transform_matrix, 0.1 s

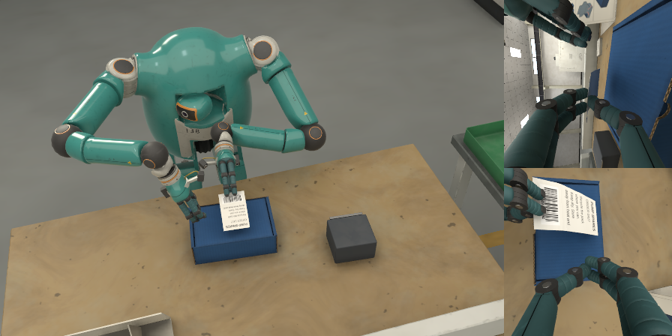R 542 -89 1010, 18 36 -92, 98 -10 15, 0, tips 0 -4 144, 12 4 146, -12 6 146. L 480 16 1006, 98 -10 -17, -17 1 -99, 0, tips 0 6 145, 12 -7 147, -12 -7 146. Base. Camera 1603 -124 2180, -71 13 -69, 23 97 -5
right matrix: 0.041 0.983 0.176 0.542 0.928 -0.103 0.357 -0.089 0.369 0.149 -0.917 1.010; gripper: 0.000; thumb: 0.000 -0.004 0.144; index: 0.012 0.004 0.146; middle: -0.012 0.006 0.146
left matrix: -0.097 -0.171 0.981 0.480 -0.995 0.009 -0.097 0.016 0.008 -0.985 -0.171 1.006; gripper: 0.000; thumb: 0.000 0.006 0.145; index: 0.012 -0.007 0.147; middle: -0.012 -0.007 0.146
base: 0.000 0.000 0.000

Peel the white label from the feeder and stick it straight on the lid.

right matrix: 0.041 0.983 0.177 0.542 0.928 -0.103 0.357 -0.089 0.370 0.149 -0.917 1.010; thumb: 0.000 -0.003 0.144; index: 0.012 0.002 0.145
left matrix: -0.101 -0.171 0.980 0.478 -0.995 0.009 -0.101 0.013 0.008 -0.985 -0.171 1.007; thumb: 0.000 -0.003 0.141; index: 0.012 0.001 0.143; middle: -0.012 0.001 0.143
